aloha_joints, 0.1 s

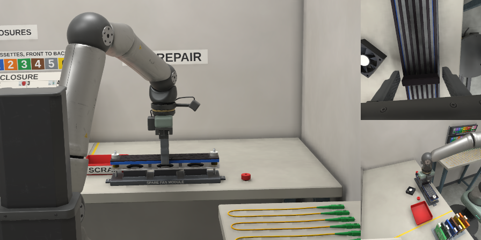R joints 31 16 4 101 -2 62 -116, 464 -223 71, 0 0 -100, -100 0 0, 74. Torso joints 343. Camera -1164 -250 501, 98 -1 -20, -2 -100 -2
[0.549, 0.284, 0.078, 1.771, -0.027, 1.087, -2.029, 0.67, 0.343]

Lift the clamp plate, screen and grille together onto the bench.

[0.548, 0.299, 0.078, 1.796, -0.029, 1.047, -2.027, 0.67, 0.343]
